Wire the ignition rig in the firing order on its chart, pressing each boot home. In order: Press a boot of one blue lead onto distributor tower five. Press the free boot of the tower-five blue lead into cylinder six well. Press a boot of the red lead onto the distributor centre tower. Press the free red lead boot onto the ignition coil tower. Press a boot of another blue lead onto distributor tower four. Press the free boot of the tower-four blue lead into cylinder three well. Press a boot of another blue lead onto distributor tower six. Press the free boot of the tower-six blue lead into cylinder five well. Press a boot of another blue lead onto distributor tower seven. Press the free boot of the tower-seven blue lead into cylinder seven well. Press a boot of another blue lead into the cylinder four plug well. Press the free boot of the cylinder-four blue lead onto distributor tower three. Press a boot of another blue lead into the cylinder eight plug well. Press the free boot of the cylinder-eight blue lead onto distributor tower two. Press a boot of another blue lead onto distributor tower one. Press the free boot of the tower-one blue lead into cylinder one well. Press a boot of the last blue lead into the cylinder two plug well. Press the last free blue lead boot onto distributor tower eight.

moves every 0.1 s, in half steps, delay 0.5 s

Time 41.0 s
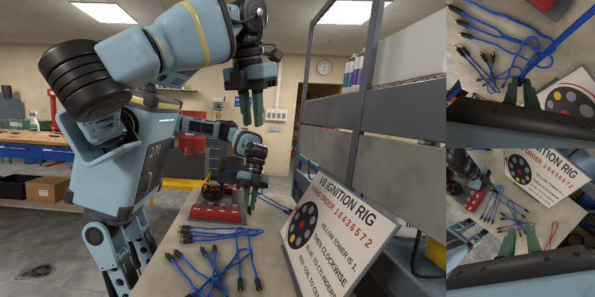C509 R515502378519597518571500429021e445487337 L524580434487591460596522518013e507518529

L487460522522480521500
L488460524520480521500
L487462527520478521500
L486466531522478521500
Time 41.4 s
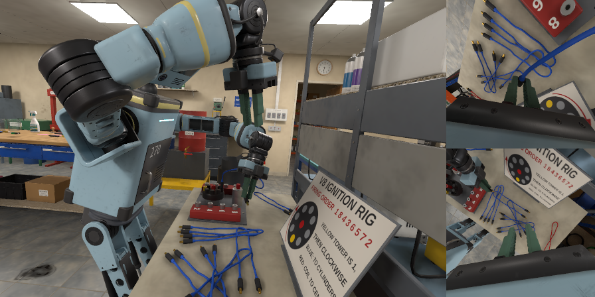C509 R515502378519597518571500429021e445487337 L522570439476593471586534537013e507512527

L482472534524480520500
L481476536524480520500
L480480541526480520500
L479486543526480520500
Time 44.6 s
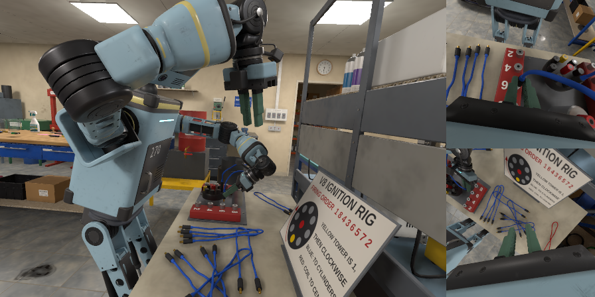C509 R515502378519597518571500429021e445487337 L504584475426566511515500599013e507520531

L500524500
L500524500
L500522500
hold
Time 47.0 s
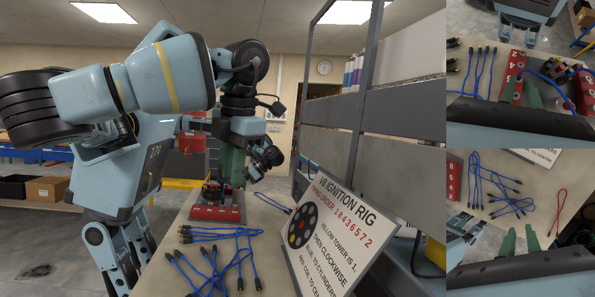C509 R502531354495599513552514416021e433498330 L512571472427568507509500600021e507515527

R465576439484514531500 L521454525502464491500
R465574439482512532500 L524456529504464493500
R465574439481510530500 L527460532504464493500
R465574439481510530500e532516510 L528464534504466493500
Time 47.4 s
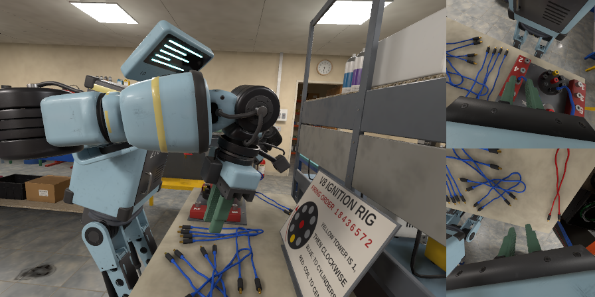C509 R493548340473596507535516408021e431503329 L514556474432572488483500599021e507504541

R465574441481510530500e541518514 L529464536504466493500
R467576441484506525500 L529464536504464493500
R467578441487504520500 L529466536507464494500
R475576453491502513500 L528464534507464494500
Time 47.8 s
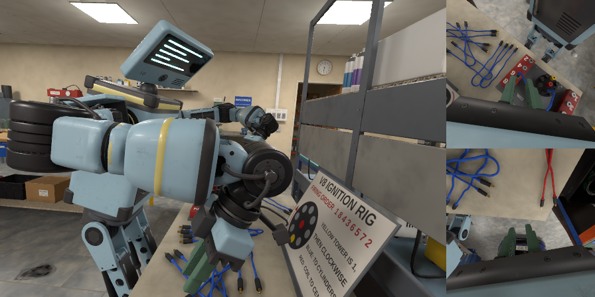C509 R486565326451587499522511403021e435507330 L518546480442577472456500590021e504495555

R483574469 L528462534507464494500
R492566486 L527464536507466494500
R498554494 L529464536507466494500
R502532499 L528464534507464496500
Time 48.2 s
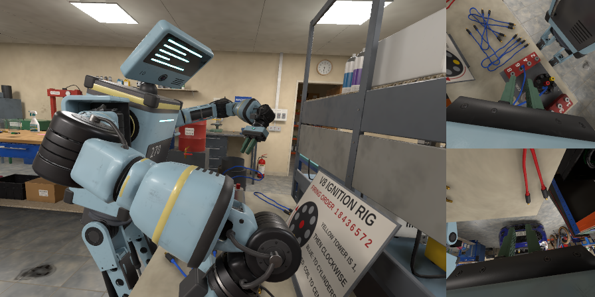C509 R478582313433574493514503401021e443512332 L525538488456581461433500575021e498489567

L528464534508464498500
L527464536510466497500
L525464537510466497500e475468513
Re502496501 L521466540508464498500
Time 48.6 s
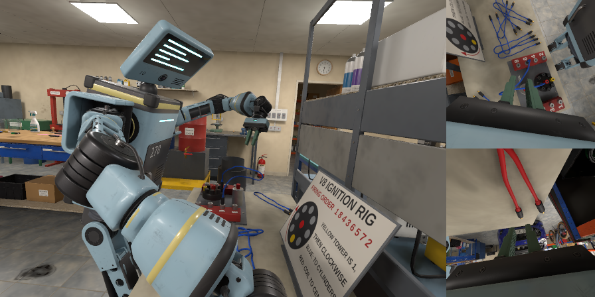C509 R474599307430571491513501401021e450522336 L532529497474585455414500551021e491482576

L518466541508464498500
L514466544510466497500
L511474547511464501500
L505470548509464502500
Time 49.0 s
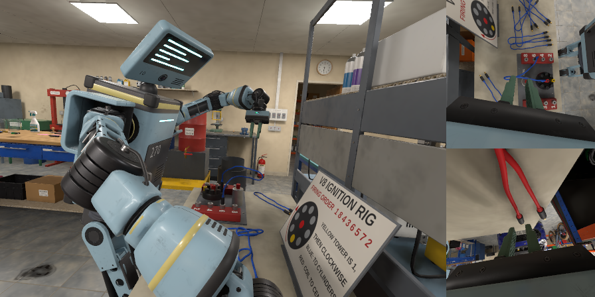C509 R475600307430571491514500401021e450523337 L537521504486588455404500529021e487478579

L499472550509466502500
L495478551509466502500
L492478552509464502500e474504528
L486480554509464504500
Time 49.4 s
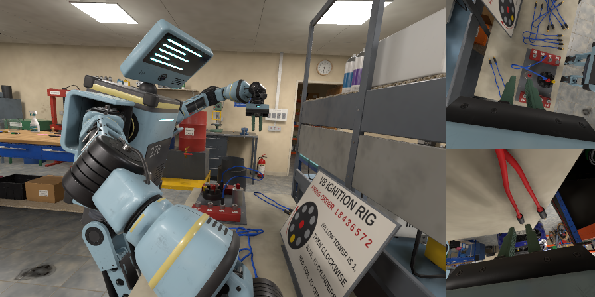C509 R475600307430571491514500401021e451522337 L541514515501592460400500498021e480471584

L482484555509464504500e473510530
L472480564509466504500e468514536
L468484573507470504500
L471486566505480503500
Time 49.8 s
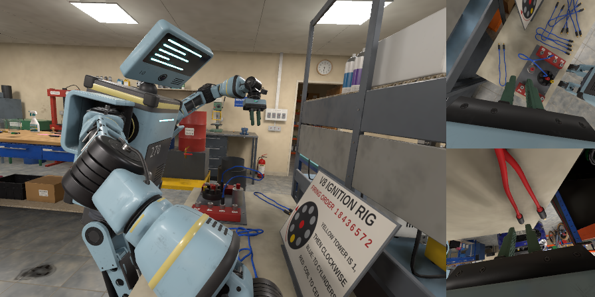C509 R475600307431571491514500401021e451522337 L540509524509594466403500474021e474469587

L475490551503490503500e479526529
L485494527e490520517
hold
hold
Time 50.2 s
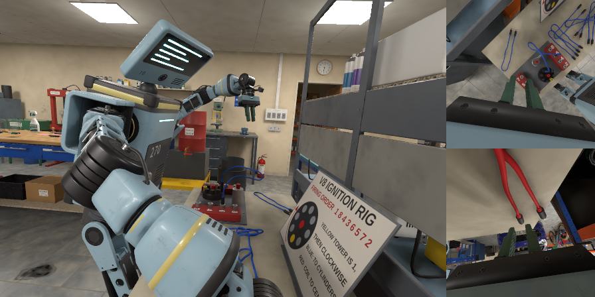C509 R475600307431571491514500401021e451522337 L535504538514596476414500449021e468471594

hold
R487518497499500502500
R478534494499498502500
R482536495
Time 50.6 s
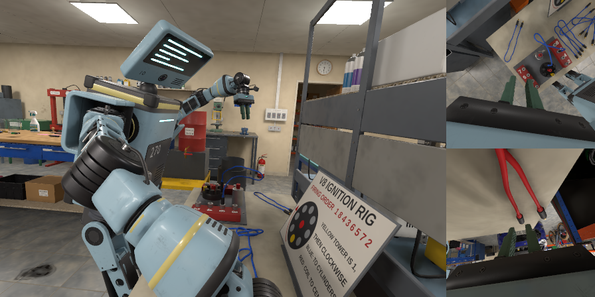C509 R475600307431571491514500401021e451522337 L531502547515597478418500443021e463475600

R491528496
R498516501
R500504500
hold
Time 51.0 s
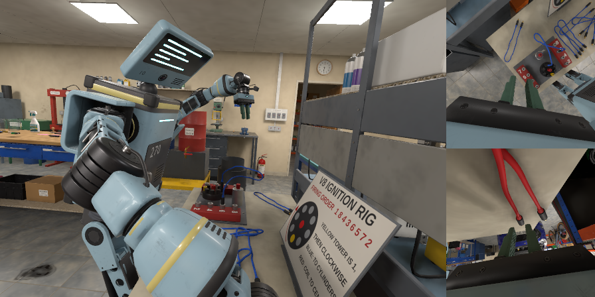C509 R473603306430570490514500401021e451523337 L531502547514597479418500443021e463475600

R500500500500500500479
hold
hold
hold
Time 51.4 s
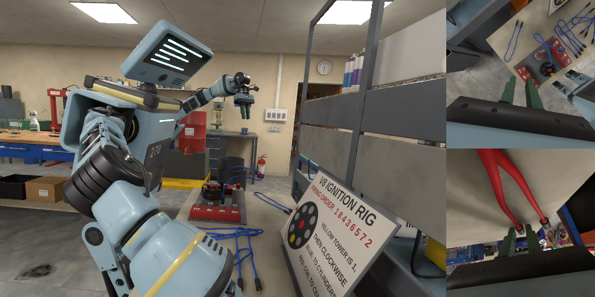C509 R471608306430571490514500401021e451526337 L531502547514597479418500443021e463475600

hold
hold
R507474502500498494500
R512442505503496487500
